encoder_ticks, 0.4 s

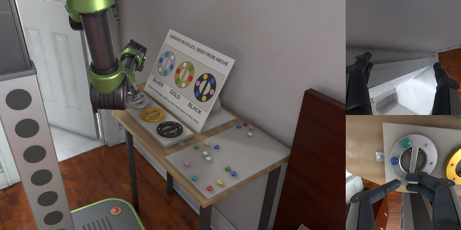R joints -57 5 88 32 -68 125, 284 199 45, 0 0 -100, 29 -96 0, 9, tips 0 -14 130, 12 13 131, -12 11 131. L joints 57 28 89 9 -107 12, 452 762 259, 41 63 -66, -16 -66 -73, 126, tips 0 75 145, 12 -74 147, -12 -74 147. Torso joints 694. Base. Camera -102 -991 749, 38 75 -54, 89 -45 -1
1394,2106,3054,2410,1272,3472,9,0,-14,130,12,13,131,-12,11,131,2698,2363,3059,2151,833,2189,126,0,75,145,12,-74,147,-12,-74,147,694,0,0,2048

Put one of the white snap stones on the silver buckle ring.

1391,2111,3018,2416,1300,3457,5,0,-12,128,12,10,130,-12,10,130,2698,2363,3059,2151,833,2189,126,0,75,145,12,-74,147,-12,-74,147,694,0,0,2048
